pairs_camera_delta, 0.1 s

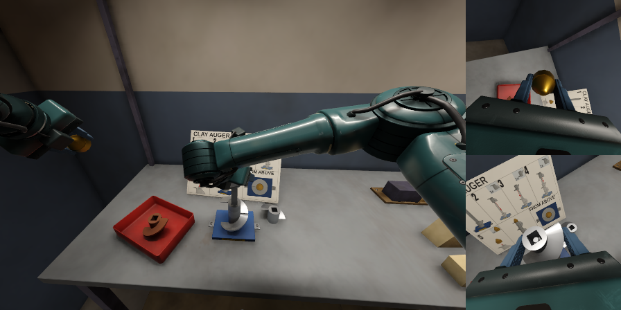R 17 56 460, 34 21 91, 89 23 -39, 71. L -401 -30 402, -22 22 95, 57 -76 31, 40. Base. Camera 1409, 0 -87 -50

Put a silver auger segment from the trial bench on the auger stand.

R: position x=+0 y=+26 z=+14 rotation rx=+0.1 ry=+0.0 rz=+0.0 grip=-13 | L: position x=+0 y=-1 z=-1 rotation rx=+0.1 ry=+0.0 rz=+0.0 grip=-11 | base forward=+0 left=+0 turn_left=+0.0
